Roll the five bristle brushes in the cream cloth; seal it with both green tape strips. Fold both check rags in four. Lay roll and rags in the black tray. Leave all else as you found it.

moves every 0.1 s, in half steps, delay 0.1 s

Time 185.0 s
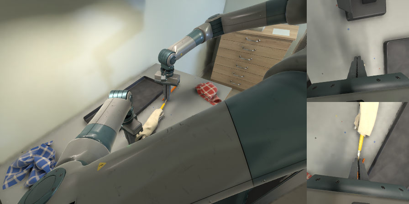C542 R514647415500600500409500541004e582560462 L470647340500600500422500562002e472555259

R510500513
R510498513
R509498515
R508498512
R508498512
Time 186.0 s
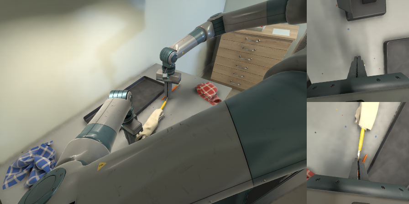C542 R516647419501600500409500541004e585559464 L470647340500600500422500562002e472555259

R529500530500506500500
R539500541500508500500
R546500550500510500500
R549498554500510500500
R551498554500510500500
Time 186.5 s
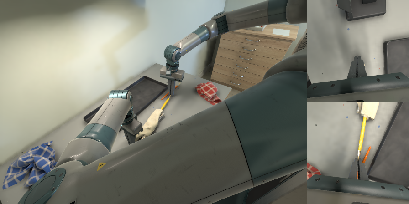C542 R522647427501600500411500545004e591559469 L470647340500600500422500562002e472555259

R551498554500510500500 L503498499
R551500554500510500500
R551500554500510500500
R552500555500510500500
R552500555500512500500
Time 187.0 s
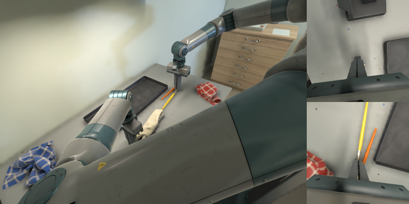C542 R533647439500600500415500552004e604557476 L470647340500600500422500562002e473555259

R551500554500512500500
R547500548500510500500
R538500538500508500500
R528500527500506500500
hold
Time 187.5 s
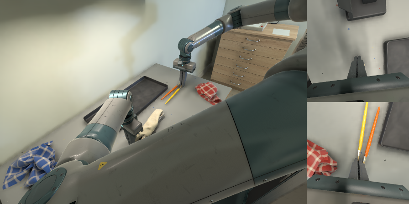C542 R542647450500600500419500558004e617555481 L470647340500600500422500562002e473555259

R507500505
hold
hold
R503498499500500500504 L503498499500500500514
L503498499500500500508
hold
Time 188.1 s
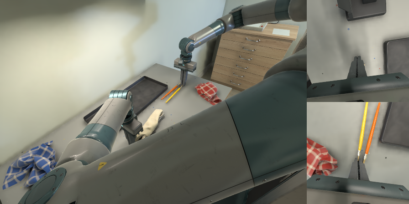C542 R543647451500600500419500559004e619555481 L470647340500600500422500562005e473555259

hold
R502498501500500500507 L502498501500500500510
hold
hold
hold
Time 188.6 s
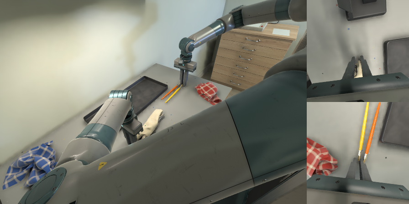C542 R543647451501600500419501559012e619555481 L470647341500600500422500562020e472555259

R503498499500500500505 L501498498500500500510
hold
hold
hold
hold
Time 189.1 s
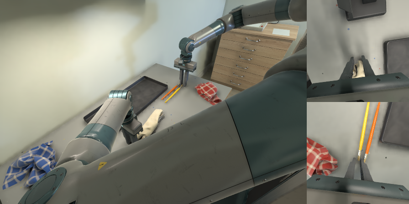C542 R543647451501600500419501559017e619555481 L470647340500600500422501562030e472555259

hold
R498486495502500501505 L503494499
R492470488502500501507 L503490499
R476452466 L501482498
R459444443499498502505e443480491 L502478496
